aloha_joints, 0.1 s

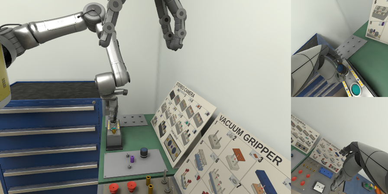R joints 81 84 -39 99 -93 93 -146, 569 -336 498, 0 0 -100, 100 0 0, 104, tips 9 -10 133, 25 112 135, 7 113 135, -11 113 131. L joints 108 35 -128 103 -88 73 -18, 527 191 108, 0 -1 -100, -15 -99 1, 40, tips 14 -22 134, 26 -79 135, 7 -78 135, -11 -45 67. Torso joints 793. Base. Camera 516 -672 509, 19 93 -32, 98 -19 4
[1.893, 0.614, -2.232, 1.789, -1.533, 1.281, -0.320, 0.39, 0.014, -0.022, 0.134, 0.026, -0.079, 0.135, 0.007, -0.078, 0.135, -0.011, -0.045, 0.067, 1.413, 1.471, -0.684, 1.719, -1.627, 1.615, -2.545, 1.00, 0.009, -0.010, 0.133, 0.025, 0.112, 0.135, 0.007, 0.113, 0.135, -0.011, 0.113, 0.131, 0.793, 0.000, 0.000, 0.000]

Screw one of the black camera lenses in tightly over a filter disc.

[1.891, 0.614, -2.231, 1.781, -1.521, 1.287, -0.317, 0.39, 0.014, -0.022, 0.134, 0.026, -0.079, 0.135, 0.006, -0.078, 0.135, -0.011, -0.044, 0.070, 1.413, 1.471, -0.684, 1.719, -1.627, 1.615, -2.545, 1.00, 0.009, -0.010, 0.133, 0.025, 0.112, 0.135, 0.007, 0.113, 0.135, -0.011, 0.113, 0.131, 0.793, 0.000, 0.000, 0.000]
